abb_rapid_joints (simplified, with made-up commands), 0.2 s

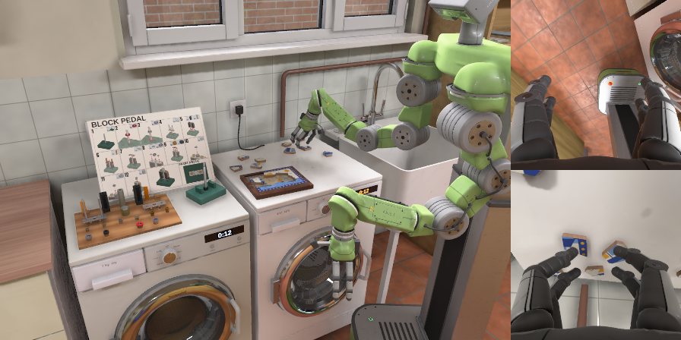R joints 48 0 57 59 144 113 50, 451 -605 903, 27 -28 -92, 71 70 0, 51, tips 18 -33 147, 18 34 146, -18 33 147, -18 -33 146. L joints 11 -36 61 85 56 -143 135, 380 257 811, 0 0 -100, 0 -100 0, 126, tips 18 74 147, 18 -74 147, -18 -74 147, -18 74 147. Torso joints 677. Base. Camera 567 1179 1603, 5 -90 -43, -100 -5 -1
T_ROB_R: MoveAbsJ [48.0,-0.1,57.4,58.6,143.6,113.3,50.2], v10, fine, tool0;
T_ROB_R: g_MoveTo 51.0;
T_ROB_R: Set_thumb [18.2,-33.4,146.5];
T_ROB_R: Set_index [18.4,33.7,146.4];
T_ROB_R: Set_middle [-18.4,33.0,146.7];
T_ROB_R: Set_ring [-18.4,-32.9,146.1];
T_ROB_L: MoveAbsJ [11.3,-35.5,60.7,85.4,56.4,-143.2,135.1], v10, fine, tool0;
T_ROB_L: g_MoveTo 126.1;
T_ROB_L: Set_thumb [18.4,74.0,146.6];
T_ROB_L: Set_index [18.4,-74.1,146.5];
T_ROB_L: Set_middle [-18.4,-74.1,146.5];
T_ROB_L: Set_ring [-18.4,74.1,146.5];
Set_torso [676.6];
Set_base [0.0,0.0,0.0];

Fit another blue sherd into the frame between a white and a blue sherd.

T_ROB_R: MoveAbsJ [50.7,4.1,54.0,56.1,142.8,111.1,55.8], v200, fine, tool0;
T_ROB_R: Set_thumb [18.1,-32.8,147.0];
T_ROB_R: Set_index [18.4,33.5,146.2];
T_ROB_R: Set_middle [-18.4,32.7,146.0];
T_ROB_R: Set_ring [-18.4,-33.1,146.1];
